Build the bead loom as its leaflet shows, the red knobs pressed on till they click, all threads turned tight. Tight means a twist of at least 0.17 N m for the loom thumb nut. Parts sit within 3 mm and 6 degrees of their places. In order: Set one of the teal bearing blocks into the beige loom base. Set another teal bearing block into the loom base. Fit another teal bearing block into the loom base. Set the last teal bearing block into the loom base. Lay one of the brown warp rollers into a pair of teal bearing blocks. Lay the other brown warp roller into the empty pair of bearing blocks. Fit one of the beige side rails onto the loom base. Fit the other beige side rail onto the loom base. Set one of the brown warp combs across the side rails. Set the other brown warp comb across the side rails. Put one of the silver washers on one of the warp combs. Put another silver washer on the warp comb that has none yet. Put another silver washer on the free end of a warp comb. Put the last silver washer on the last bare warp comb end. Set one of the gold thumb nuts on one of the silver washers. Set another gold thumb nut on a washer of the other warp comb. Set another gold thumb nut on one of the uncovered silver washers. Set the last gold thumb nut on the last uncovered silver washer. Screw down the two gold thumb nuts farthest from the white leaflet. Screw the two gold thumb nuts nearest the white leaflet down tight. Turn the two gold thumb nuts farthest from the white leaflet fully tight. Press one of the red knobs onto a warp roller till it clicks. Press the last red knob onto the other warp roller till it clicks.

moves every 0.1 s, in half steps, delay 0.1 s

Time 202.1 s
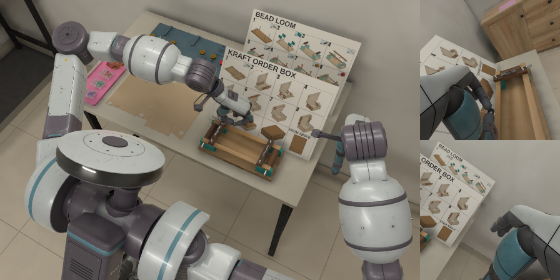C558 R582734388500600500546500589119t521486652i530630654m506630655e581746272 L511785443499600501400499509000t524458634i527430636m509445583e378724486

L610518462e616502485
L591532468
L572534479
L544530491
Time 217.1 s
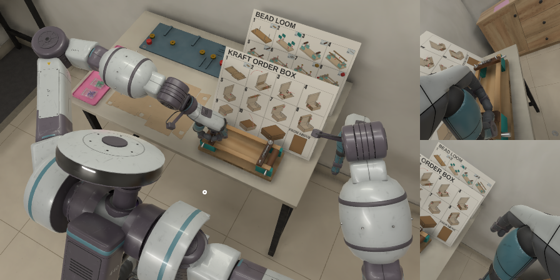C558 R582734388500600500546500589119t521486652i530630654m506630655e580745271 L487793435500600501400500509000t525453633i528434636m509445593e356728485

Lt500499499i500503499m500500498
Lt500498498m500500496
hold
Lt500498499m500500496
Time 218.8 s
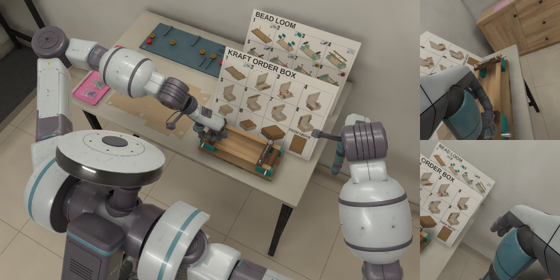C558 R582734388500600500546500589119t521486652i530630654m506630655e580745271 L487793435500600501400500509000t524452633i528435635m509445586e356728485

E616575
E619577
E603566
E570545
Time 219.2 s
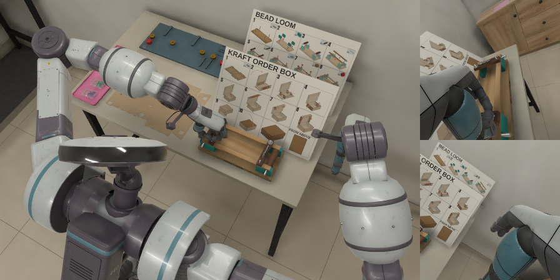C558 R582734388500600500546500589119t521486652i530630654m506630655e580745271 L487793435500600501400500509000t524452633i528435635m509445586e356728485

hold
Lt500498499i500502499
hold
hold
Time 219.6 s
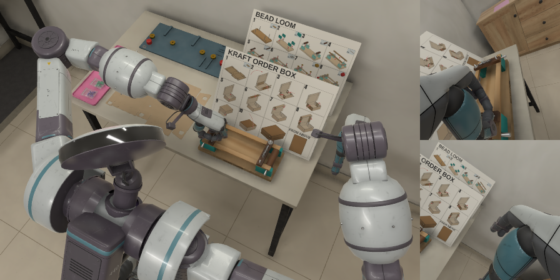C558 R582734388500600500546500589119t521486652i530630654m506630655e580745271 L487793435500600501400500509000t524452633i528435635m509445586e356728485

hold
Li500501499
hold
L500494500t500501500i500498500m500500501
L500484500t500508501i499490500m500500503
L494472500500496500500t500512501i498485500
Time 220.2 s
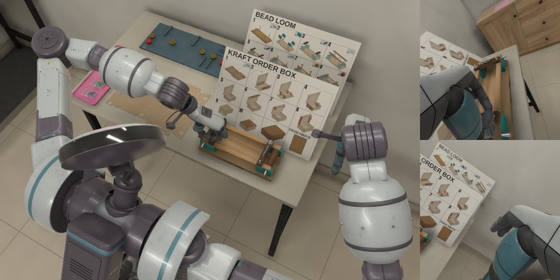C558 R582734388500600500546500589119t521486652i530630654m506630655e580745271 L487793434500600501400500509000t524452633i528435635m509445586e356728485

L487462501500490500500t500511501i498487500m500500503
L477458500500482500500t500506500m500500505
L471460500498476499500
L469472500498474501500i500499500e473472486
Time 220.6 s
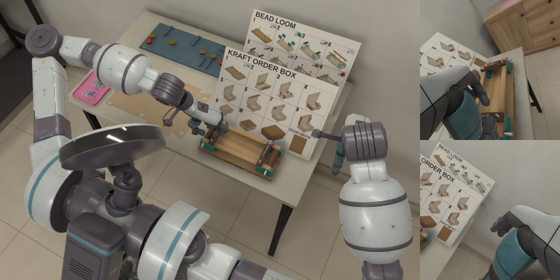C558 R582734388500600500546500589119t521486652i530630654m506630655e580745271 L484786435500600501400500502011t524464634i526419635m509446591e353724484

L475480501499478502500
L485492500500488500500
L494498500
hold
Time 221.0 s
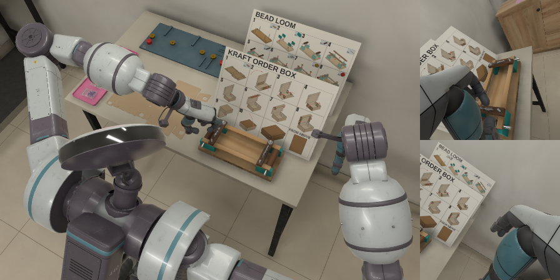C558 R582734387500600500546500589119t521486652i530630654m506630655e580745271 L479781435501600500401501487013t524465633i526418635m509445593e348720482

L500500500
hold
B494500500
B482500500
B467500500
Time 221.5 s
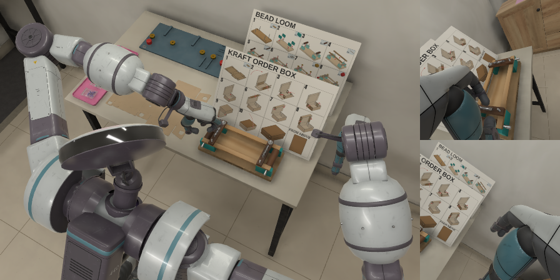C558 R582734388500600500546500589119t521486652i530630654m506630655e580745271 L479781435501600500401501487013t524465633i526418635m509445593e348720481

B453500500
B443500499
B437500499
B437500499
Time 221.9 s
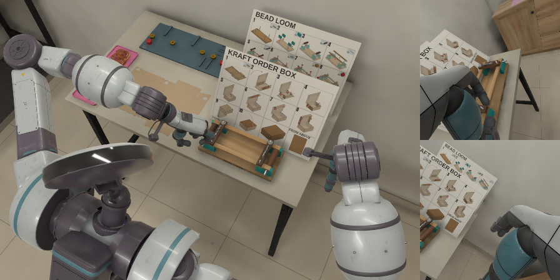C558 R574734372500600500546500589119t521486652i530630654m506630655e572745256 L471782419500600500401500487013t524465633i526418635m509445593e340720466

B441500500
B450500500
B462500500
B477500500
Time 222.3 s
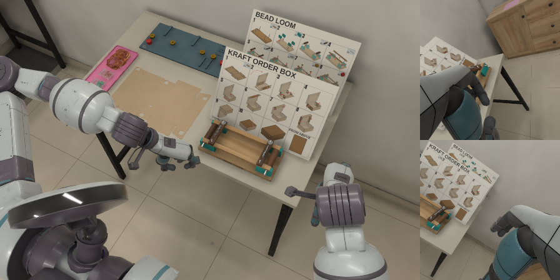C558 R562734349500600501546500589119t521486652i530630654m506630655e561745234 L460781397501600500401501487013t524465633i526418635m509445593e329720445

hold
hold
hold
hold
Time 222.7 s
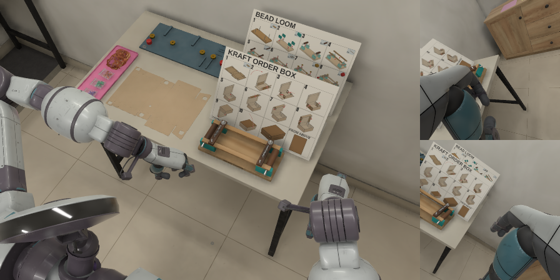C558 R559734344500600501546500589119t521486652i530630654m506630655e558745228 L457781392501600500401501487013t524465633i526418635m509445593e326720439

hold
hold
hold
hold
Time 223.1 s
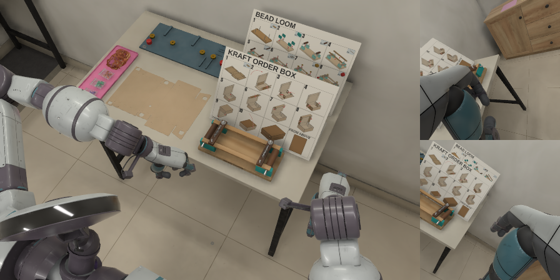C558 R560734345500600500546500589119t521486652i530630654m506630655e558745229 L457781392501600500401501487013t524465633i526418635m509445593e327720440

hold
hold
L500518500500498500500
L500542500500494500500
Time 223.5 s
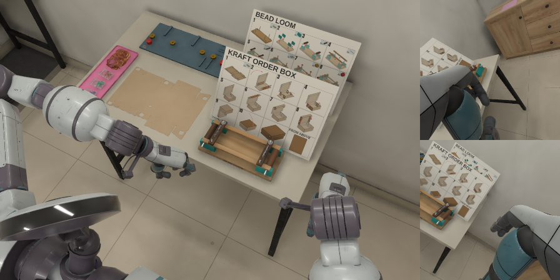C558 R560734345500600500546500589119t521486652i530630654m506630655e558745229 L457781392501600500401500487013t524465633i526418635m509445593e326720440

L501578502500490500500
L501604504500488500500e521554516
L501626504500486500500e522570518
L501632502500484500500e528582518
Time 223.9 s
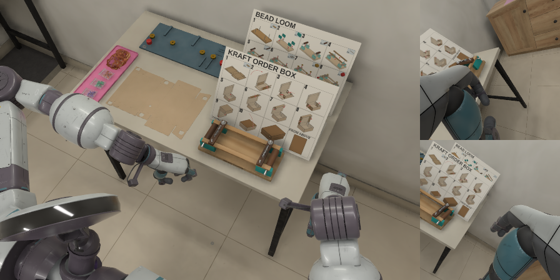C558 R560734345500600500546500589119t521486652i530630654m506630655e558745229 L457792392500600500402500483013t524465633i526418635m509445593e329728442

L501638502502484501500e528594518
L501638502502484501500e530600512
L501636504502482501500e527602507
L501638502501482498500e522606502
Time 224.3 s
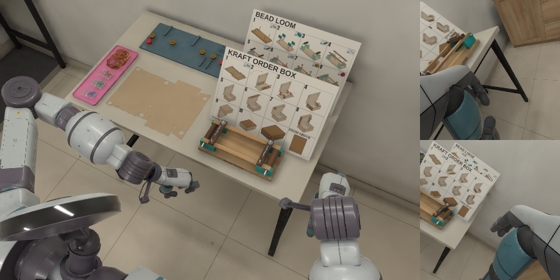C558 R560734345500600500546500589119t521486652i530630654m506630655e558745229 L458819393500600500404500472013t524465633i526418635m509445593e335746445

L505636505501484498500e519606497
L506638508502484501500e521606493
L511636511502486501500e524602488
L519634513502486499500e527596485
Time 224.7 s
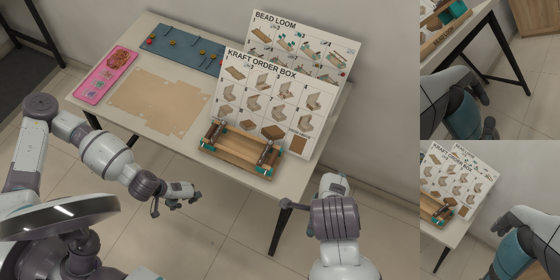C558 R560734345500600500546500589119t521486652i530630654m506630655e558746229 L458851394500600499409499460013t524465633i526418635m509445593e339767445

L522634516501488498500e526594480
L524634517501488498500e527590478
L524636519501488498500e528590474
L526634519502488499500e531588471
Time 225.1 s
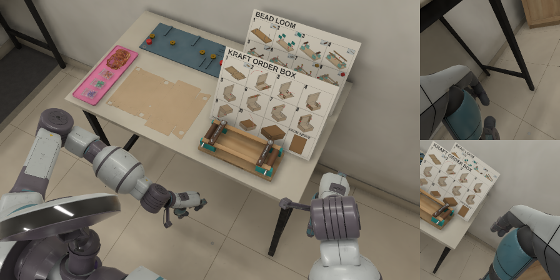C558 R560734345500600500546500589119t521486652i530630654m506630655e558745229 L462874396500600499412499453013t524465633i526418635m509445593e345786442

L526634519502488499500e532586467
L526632519501486498500e533584463
L526634519501486498500e533582461
L526634519501488498500e534582458
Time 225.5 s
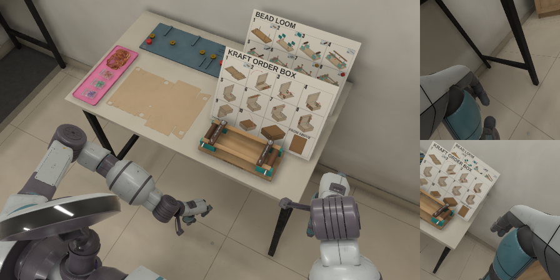C558 R560734345500600500546500589119t521486652i530630654m506630655e558745229 L468905400500600500417500444013t524465633i526418635m509445593e352803436

L526634519502488499500e538580452
L526630519502488499500e539578448
L524624519502488499500e539574446
L522616518501488498500e539566448
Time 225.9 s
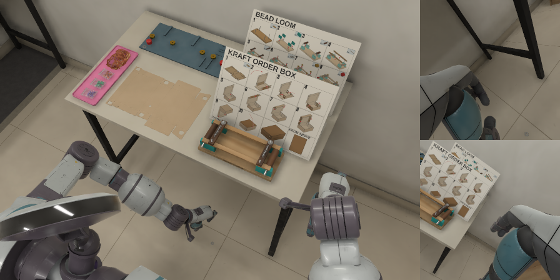C558 R560734345500600500546500589119t521486652i530630654m506630655e558745229 L473933404500600500422500437013t524465633i526418635m509445593e360819427

L517588515501492498500
L513558512502494499500
L506528508
L504510501
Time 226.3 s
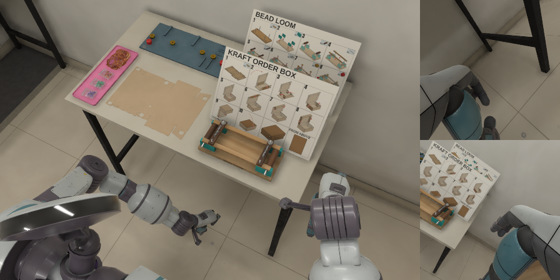C558 R560734345500600500546500589119t521486652i530630654m506630655e558745229 L476950406500600499425499433013t524465633i526418635m509445593e366829418

hold
hold
hold
R500508500e500506500 L500508500e479528484
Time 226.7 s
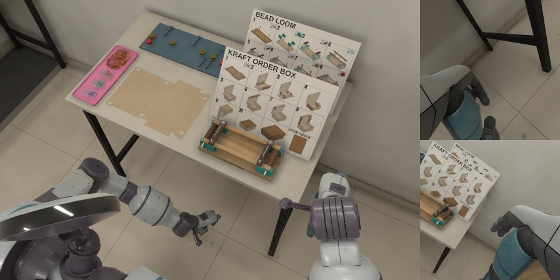C558 R560734345500600500546500589119t521486652i530630654m506630655e558745229 L476953406500600500426500432013t524465633i526418635m509445593e367830417

R501520502e500516500 L499520498498500499500e455566461
R501534502e500530500 L495536495e442598447
R501544502e499536498 L499546498500500500500e447608442
R502556501498500501500e494536490 L496556499e455612438
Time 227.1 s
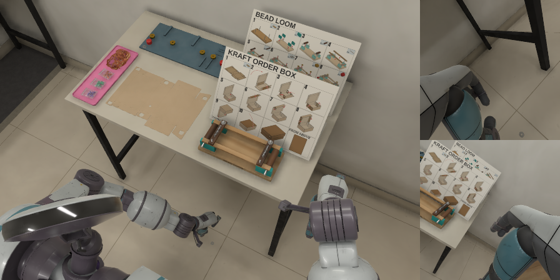C558 R560739345500600500546500589119t521486652i530630654m506630655e558748228 L476958406500600499426499432013t524465633i526418635m509445593e360841411

R502558501e492532485 L498558499e464604441
R498552499e490530483 L498554499e472594449
R498546499e493532488 L502548501e478584459
R500544500e494532492 L500546500e481580464
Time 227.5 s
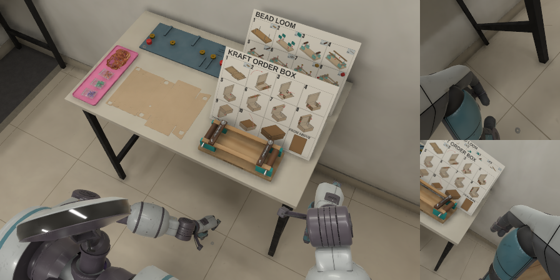C558 R560750345500600499546501589119t521486652i530630654m506630655e557755226 L476969406499600499426499432013t524465633i526418635m509445593e353862399

R502546501e492530490 L500546500500500500500e482576466
R502546501e491528487 L501544498e485576465
R500544500e489526487 L502542499e487574465
R500542500e487524488 L500544500e488572468
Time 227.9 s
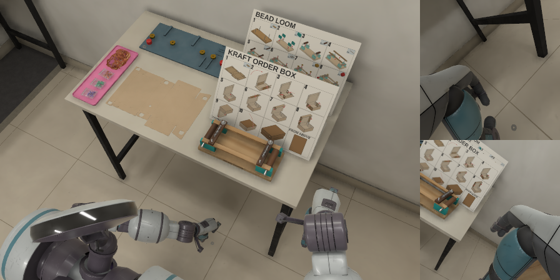C558 R560760346500600499546501589119t521486652i530630654m506630655e555761224 L476978406499600499426499432013t524465633i526418635m509445593e349878393

R500540500e487524488 L499542502e488570468
R500540500e485522488 L499542502e489570464
R499540498e485522486 L502540501e492570462
R499540498e483522487 L501540502502500499500e493570459
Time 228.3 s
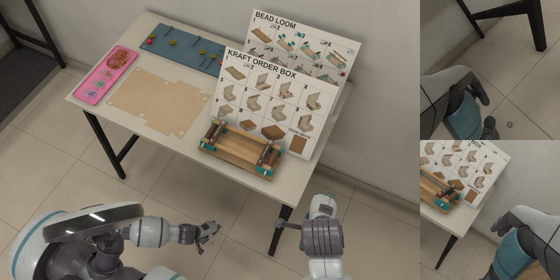C558 R560767346500600499546501589119t521486652i530630654m506630655e553766222 L476986406499600499426499432013t524465633i526418635m509445593e347893386

R499538498e481522487 L501538502e493570450
R499534498502500501500e482522489 L501534502e496570447
R499522498e486520492 L502524501e498562446
R499510496e488506492 L500512500e500542446
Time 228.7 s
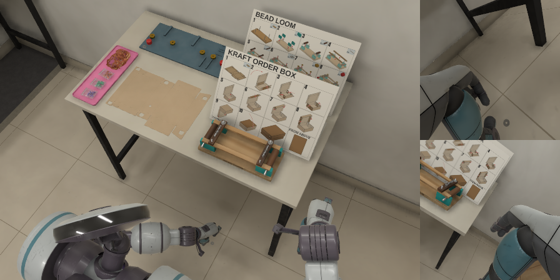C558 R560776345500600500546500589119t521486652i530630654m506630655e549770219 L476994406500600499426500432013t524465633i526418635m509445593e346907377

Le503520459
L499500502
hold
hold
